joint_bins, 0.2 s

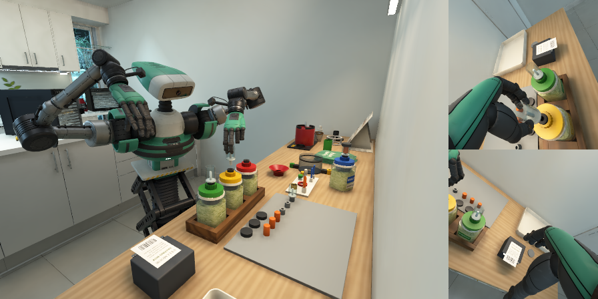R joints 116 70 -57 118 -84 98 -146, 424 -240 366, 0 -1 -100, 96 27 0, 96, tips 15 -12 123, 21 106 124, 4 106 125, -13 107 122, -28 104 102. L joints 139 51 -106 115 106 -57 17, 474 72 261, 1 0 -100, -68 73 0, 27, tips 15 -26 124, 24 -68 125, 6 -68 124, -10 -43 55, -22 -42 51. Torso joints 191. Base. Camera 1115 -442 491, -77 58 -27, 61 79 -1

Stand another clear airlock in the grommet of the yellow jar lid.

128 128 128 128 128 128 128 255 128 128 128 128 128 128 128 128 128 128 128 128 128 128 128 127 128 127 129 127 129 129 32 128 128 128 128 128 128 128 128 128 128 128 128 128 128 128 128 128 128 128
